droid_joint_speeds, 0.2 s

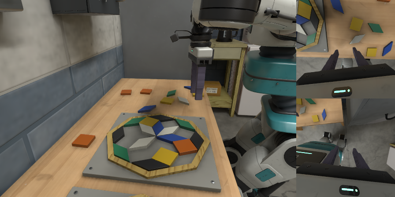R joints -22 128 83 134 -28 95 -98, 180 -180 281, 0 0 -100, 0 -100 0, 60. L joints 103 61 -100 140 -85 87 101, 295 219 60, -1 1 -100, 40 -91 -1, 60. Torso joints 298. Base. Camera 198 865 310, 38 -84 -39, -92 -40 -2

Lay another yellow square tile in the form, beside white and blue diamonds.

[-0.01, 0.00, -0.01, 0.02, -0.01, -0.02, 0.00, 0.53, -0.07, -0.99, 0.06, -0.27, 0.03, -0.18, 0.51, 0.53, 0.006, 0.000, 0.000, 0.00]
